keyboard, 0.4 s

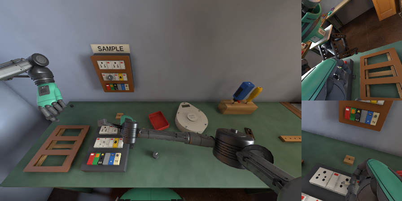R -168 487 283, -46 89 1, 4 1 100, 0, tips 18 36 106, 19 52 108, 7 45 64, -10 42 57, -22 41 52. L -419 362 288, 0 100 0, -43 1 90, 43, tips 15 -7 119, 15 -87 120, 6 -44 74, -10 -40 66, -22 -39 59. Base. Head 0 38. Camera 539, 0 69 72, 100 0 0

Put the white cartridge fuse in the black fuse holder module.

R> a20 r2 s1 thumb -1 -1 0 index -1 2 0 middle 0 -1 3 ring 0 0 2 little 0 -1 2
